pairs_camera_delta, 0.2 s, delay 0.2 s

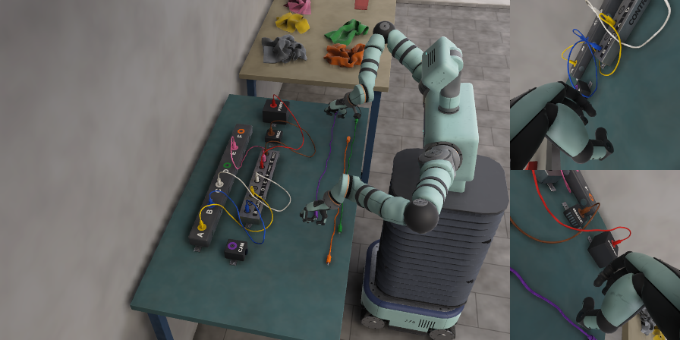R 340 -228 2117, 5 50 87, -94 -26 20, 11, tips 15 23 90, 14 56 92, 5 36 62. L 196 186 1695, -5 87 50, 98 15 -16, 11, tips 14 -22 90, 14 -56 91, 5 -36 62. Base. Camera 2275, -5 -72 -69

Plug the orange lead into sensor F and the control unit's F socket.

R: position x=+42 y=+52 z=-6 rotation rx=+13.5 ry=+2.6 rz=-7.9 grip=+1 thumb thumb_x=+0 thumb_y=+0 thumb_z=+0 index index_x=+0 index_y=+0 index_z=+0 middle middle_x=+0 middle_y=+0 middle_z=+0 | L: position x=+41 y=+69 z=-23 rotation rx=-15.5 ry=-1.1 rz=+2.5 grip=-1 thumb thumb_x=+0 thumb_y=+0 thumb_z=+0 index index_x=+0 index_y=+0 index_z=+0 middle middle_x=+0 middle_y=+0 middle_z=+0 | base forward=+0 left=+0 turn_left=+0.0
